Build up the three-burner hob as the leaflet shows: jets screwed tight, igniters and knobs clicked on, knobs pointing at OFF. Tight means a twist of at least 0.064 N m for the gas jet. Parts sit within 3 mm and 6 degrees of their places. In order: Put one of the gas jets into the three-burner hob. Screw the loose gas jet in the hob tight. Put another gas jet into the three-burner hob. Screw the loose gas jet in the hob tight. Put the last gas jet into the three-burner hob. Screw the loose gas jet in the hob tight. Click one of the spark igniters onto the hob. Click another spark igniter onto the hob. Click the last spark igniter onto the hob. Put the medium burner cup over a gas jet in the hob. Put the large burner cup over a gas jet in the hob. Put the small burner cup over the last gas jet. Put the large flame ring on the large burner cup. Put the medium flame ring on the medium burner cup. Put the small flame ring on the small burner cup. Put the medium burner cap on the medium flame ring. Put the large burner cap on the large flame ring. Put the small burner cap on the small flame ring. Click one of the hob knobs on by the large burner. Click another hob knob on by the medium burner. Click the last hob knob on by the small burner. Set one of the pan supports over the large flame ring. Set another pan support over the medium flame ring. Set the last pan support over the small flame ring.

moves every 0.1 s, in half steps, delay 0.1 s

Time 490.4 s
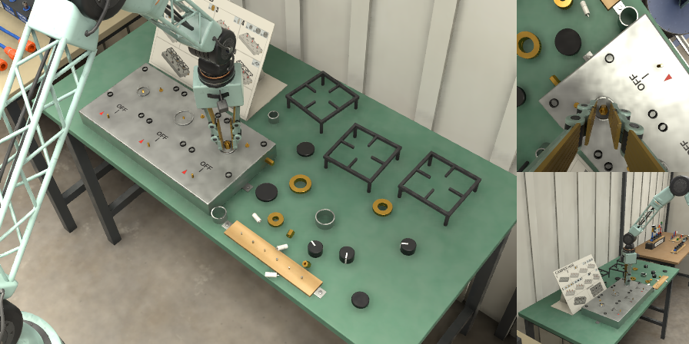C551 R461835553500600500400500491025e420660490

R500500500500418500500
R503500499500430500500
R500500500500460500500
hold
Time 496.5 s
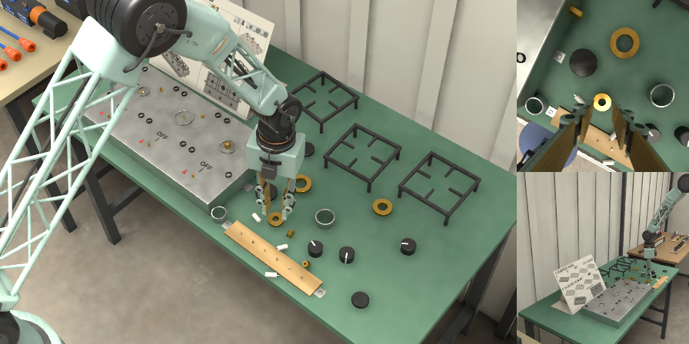C551 R494840496495600493593502464038e447657462

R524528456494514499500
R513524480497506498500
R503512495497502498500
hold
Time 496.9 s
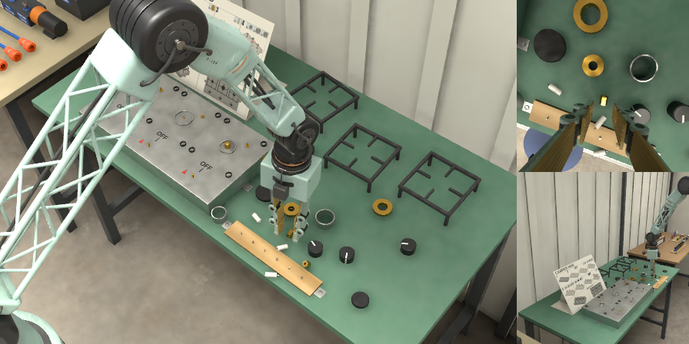C551 R500846485494599492588501453038e454661458

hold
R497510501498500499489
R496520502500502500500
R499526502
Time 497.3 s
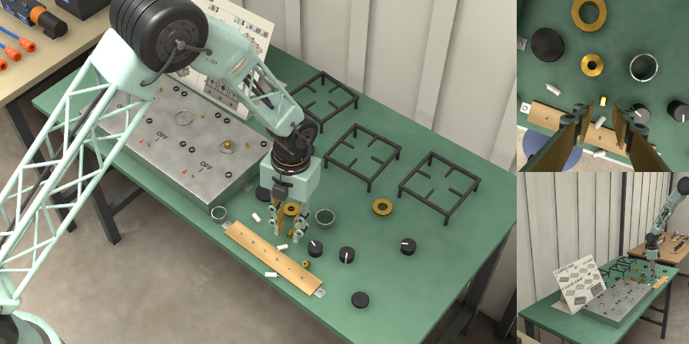C551 R499846485495599491588500452038e454661459

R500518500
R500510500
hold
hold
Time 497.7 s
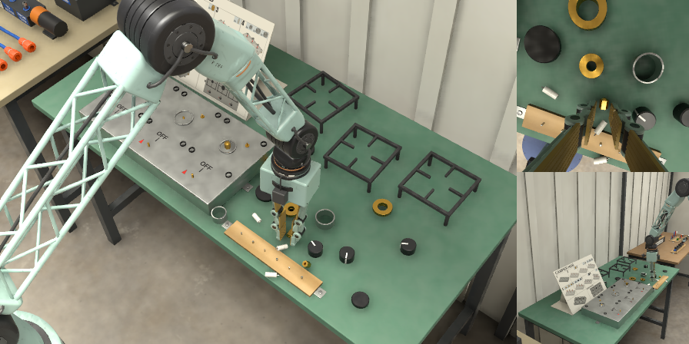C551 R499851486494599491587500451027e456664460

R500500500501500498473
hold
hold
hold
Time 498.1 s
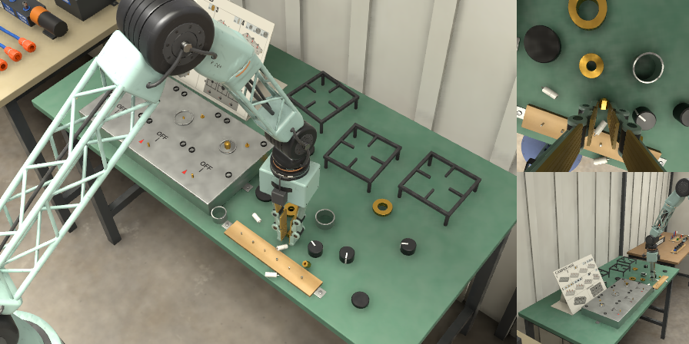C551 R499851485495599491587500451016e456664460

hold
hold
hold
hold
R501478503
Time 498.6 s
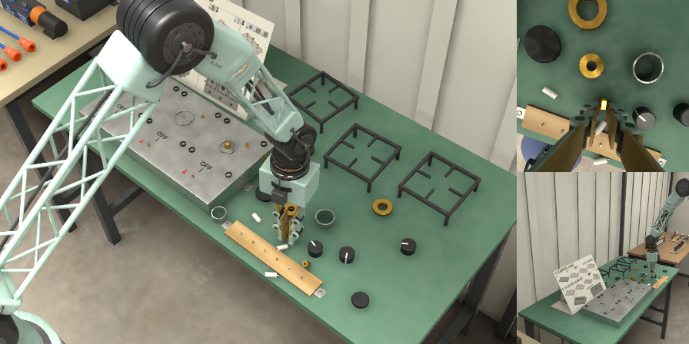C551 R499851485495599491587500452015e456664460

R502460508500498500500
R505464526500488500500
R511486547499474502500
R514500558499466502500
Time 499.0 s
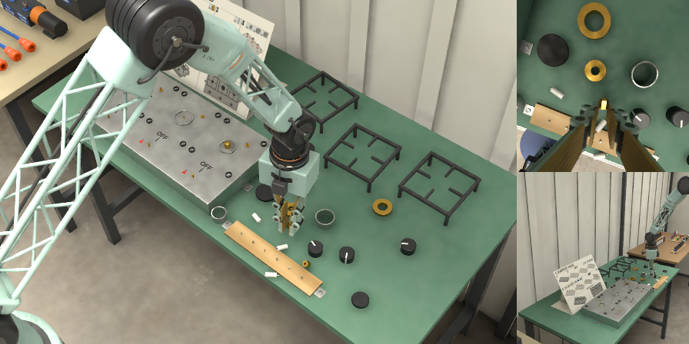C551 R500844489496600491590500457015e453660459

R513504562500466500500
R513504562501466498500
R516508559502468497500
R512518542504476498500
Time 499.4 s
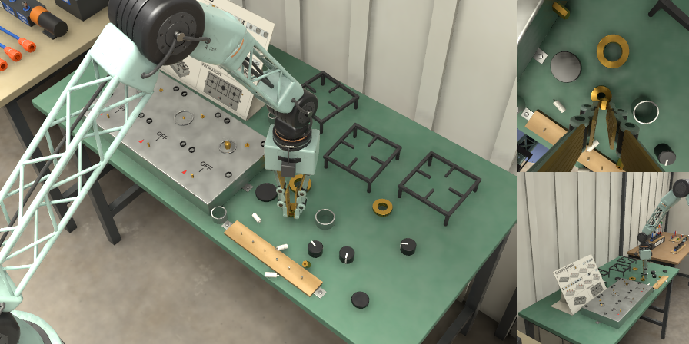C551 R503845503497599489598501482015e452665467

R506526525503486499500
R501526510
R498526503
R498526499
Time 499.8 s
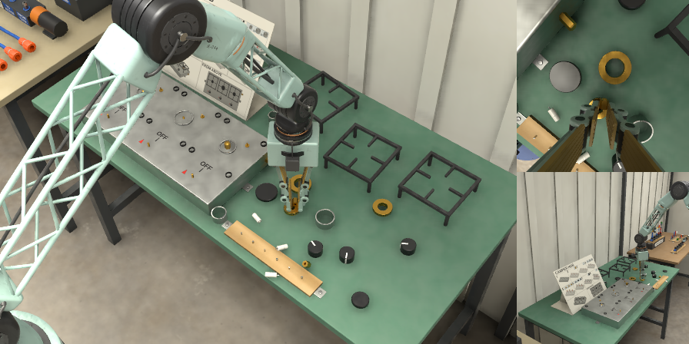C551 R504847507499599490600500491015e452668471

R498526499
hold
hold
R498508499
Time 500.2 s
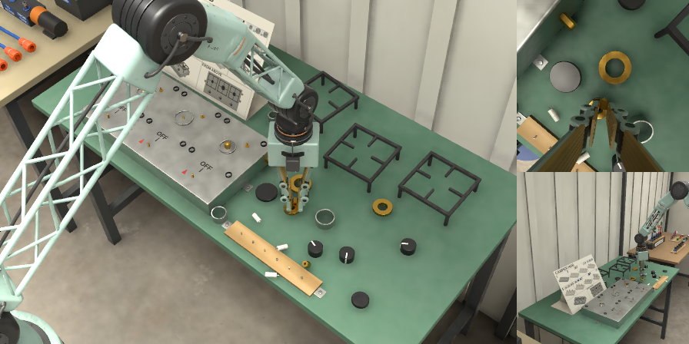C551 R504847507499599490600500491015e452668471

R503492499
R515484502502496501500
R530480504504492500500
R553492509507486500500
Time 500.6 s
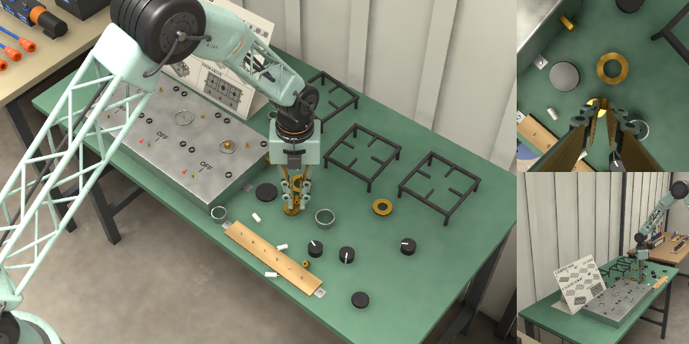C551 R506845508499600491600500493015e452667471

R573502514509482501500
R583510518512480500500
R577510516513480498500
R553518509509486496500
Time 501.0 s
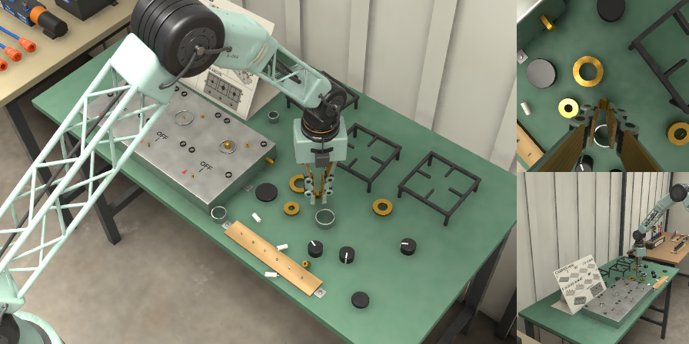C551 R522846511498600496600502507015e459672468

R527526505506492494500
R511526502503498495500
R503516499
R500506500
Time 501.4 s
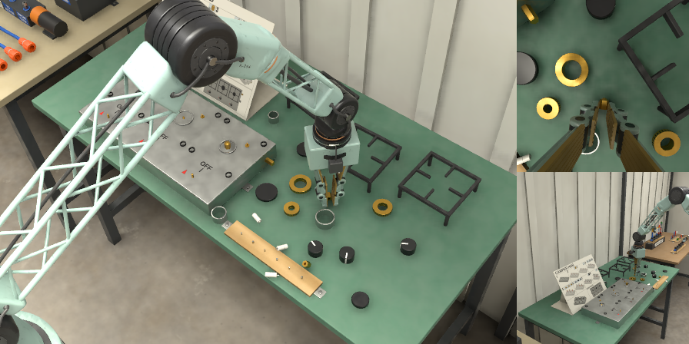C551 R527850512500600500599500512015e464677467

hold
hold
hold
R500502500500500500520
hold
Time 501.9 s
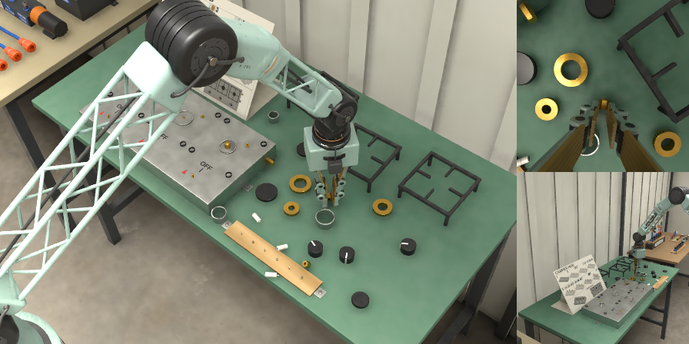C551 R527851512500600500599500512015e464678467

R500500500
hold
R499498502
R499484509496500500500
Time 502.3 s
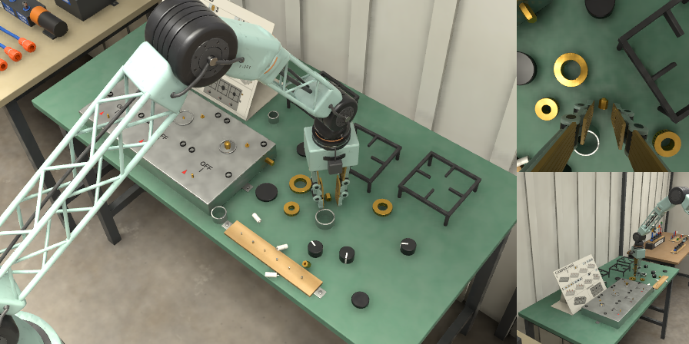C551 R527851512500600500599500512036e464678467

R497470520489500498500
R498472529485500498500
R497486531485500498503
R499498521
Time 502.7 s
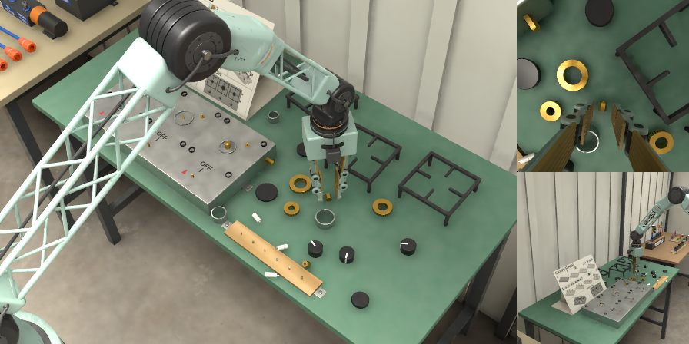C551 R527846516501600494599500512036e461677471

R500500507496500500500
hold
R500502500
hold
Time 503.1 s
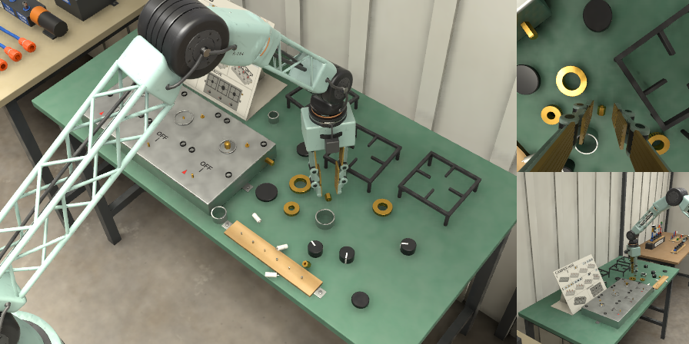C551 R527846518501599489599500511039e460679474

hold
hold
R500512500500500500488
R497522501
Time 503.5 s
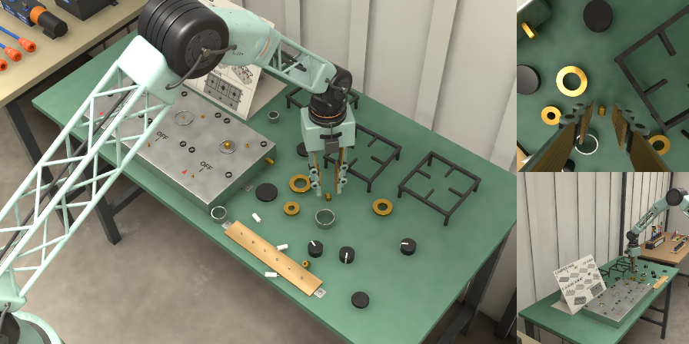C551 R527846518501599489599500512039e460679474

R497526501
R497518501
R500510500
hold
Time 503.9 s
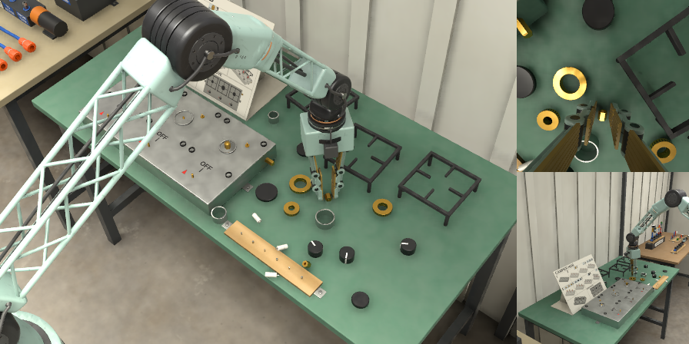C551 R526851519501599489599500511026e461682476

hold
R502500501500500500474
hold
R500500500
hold
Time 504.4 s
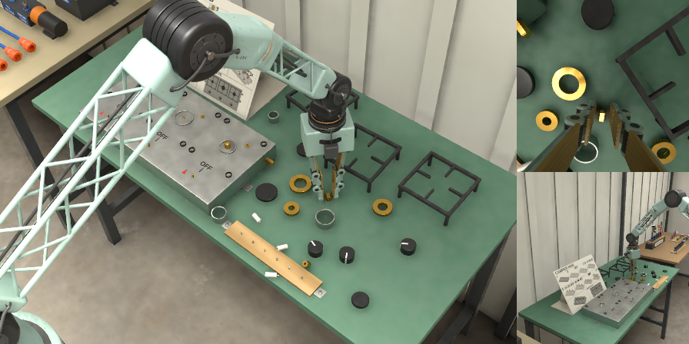C551 R526851519501599489599500511025e461682476

hold
hold
hold
hold
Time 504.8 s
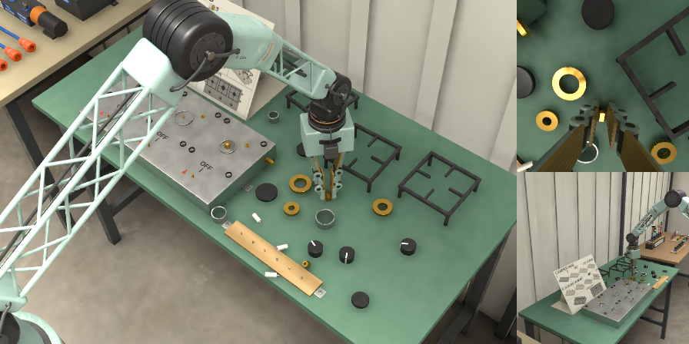C551 R526851519501599489599500511015e461682476

R497470501
R493440503502500501500
R471416508506500501500
R448422520511498505500
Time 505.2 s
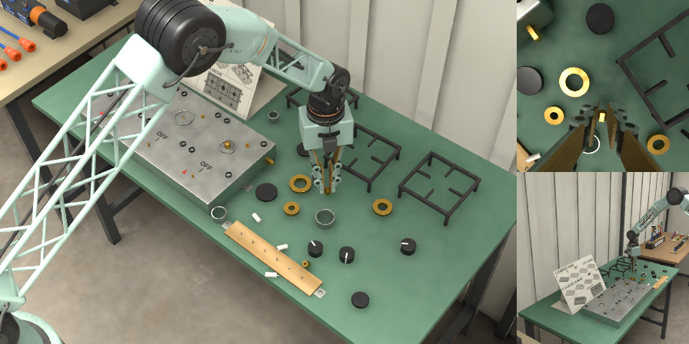C551 R525842519501600491599500512015e459678474

R419442528518498509500
R404470535528496512500
R394490538533494515500
R394494538536496515500
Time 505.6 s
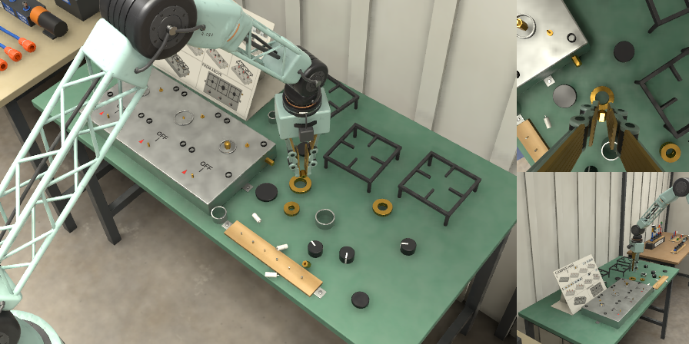C551 R507832525498600506599501514015e448663469

R403498536533496515500
R410498532531496514500
R417498531529496513500
R419498528529496513500
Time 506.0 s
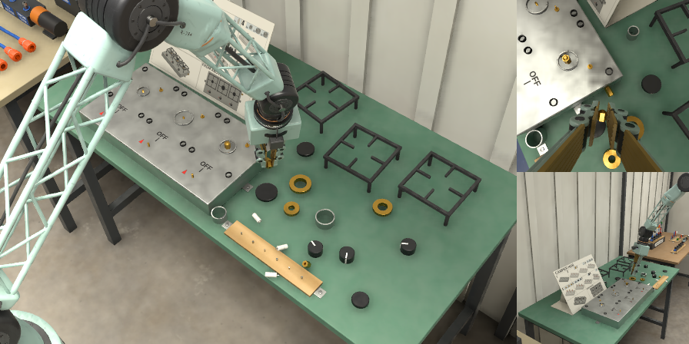C551 R487831533490596527598505518015e442655465

R422500527528496512500
R422498527529496511500
R421498529529496511500
R421498529529496511500
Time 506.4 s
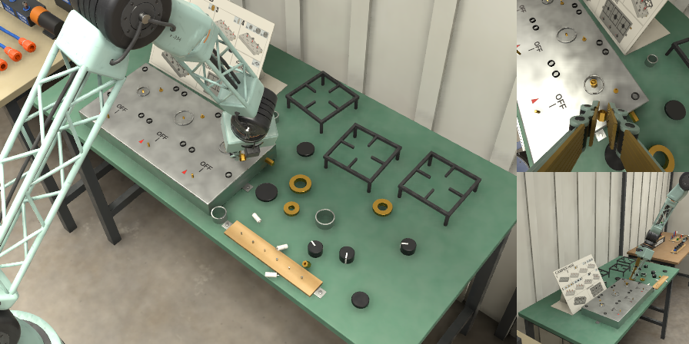C551 R470831538484588545598507521015e440653464

R416500530530496509500
R409500533531496510500
R403498537533496511500
R397498538536494510500
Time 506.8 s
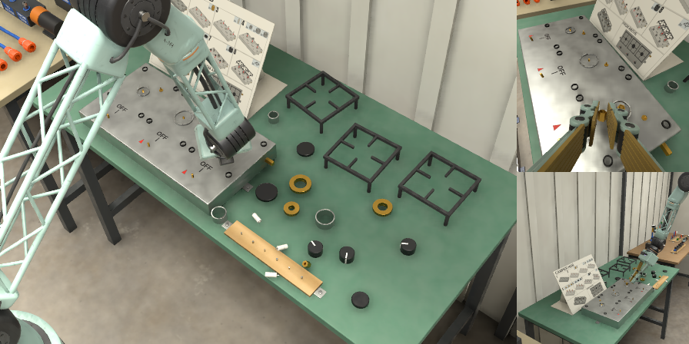C551 R451830545479576561597507524015e439654466

R393498540539494510500
R393498540539496510500
R393498540538496511500
R393498540539496512500
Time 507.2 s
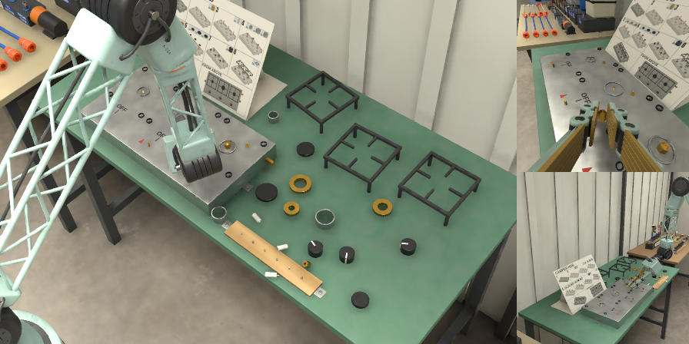C551 R428829553474558577596505528015e440661476

R393498540540496511500
R394498538541496509500
R394498536540496508500
R395500537539496510500
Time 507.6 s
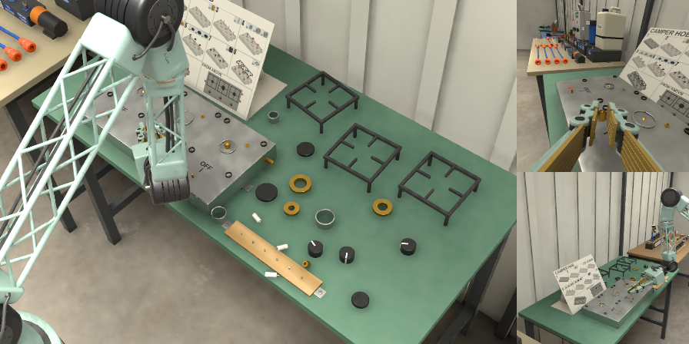C551 R406828561471535589595503530015e439678494

R405512533537498509500
R422530527533498508500
R450542516523498505500
R476546509512500503500
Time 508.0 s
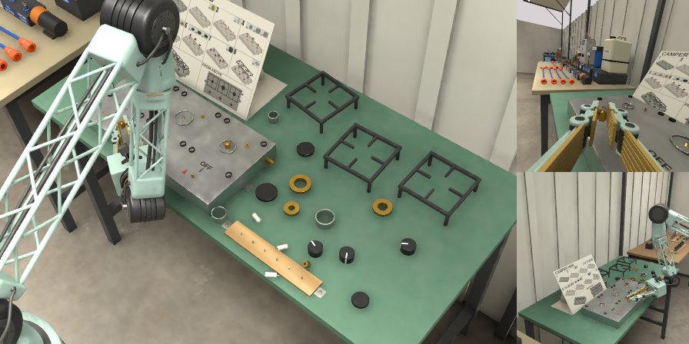C551 R387831567469514594595500532015e433703515

R492534502503500502500
hold
hold
hold
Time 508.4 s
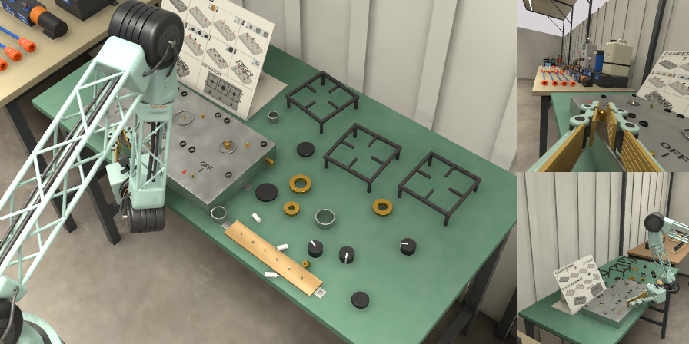C551 R386837568468510594595500532015e432717522

R500506500500500500500
R500510500
R500508500502500501500
hold
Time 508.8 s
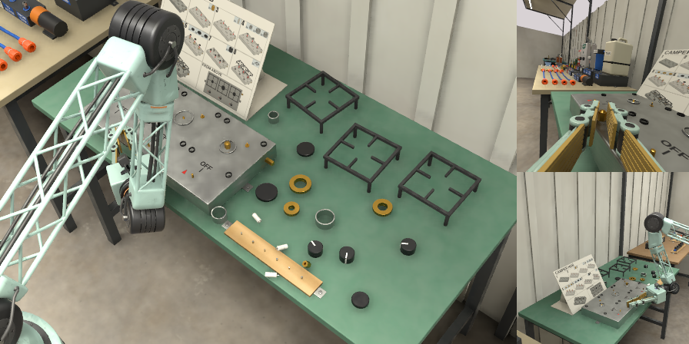C551 R386838568468510594595500532015e432717522

hold
R500502500498500499520
hold
R500502500500500500500
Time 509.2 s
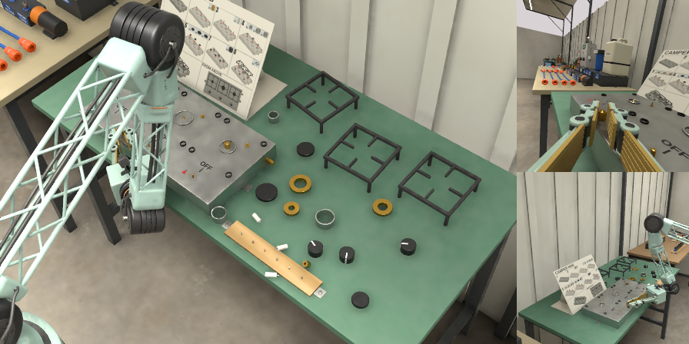C551 R386838568468510594595500532017e433718522

hold
hold
hold
R499494502
R498474503
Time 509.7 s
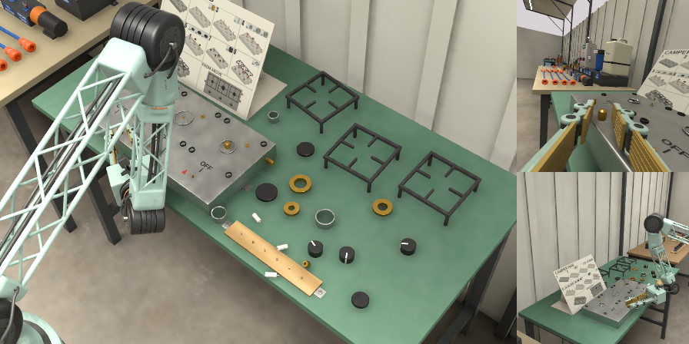C551 R386838568468510594595500532036e433718522

R499454506498500499503
R499460506489498491500
R497480505479498485500
R498492503472498481500
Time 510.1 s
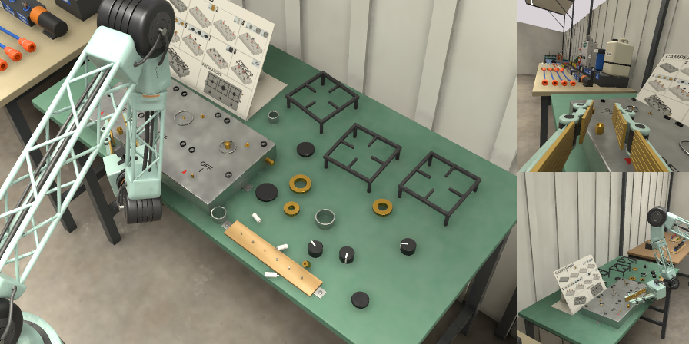C551 R385831569468516594595498532039e429707519

R499498502468496476500
R501498503466496475500
R501498503464496475500
R499498502464494475500
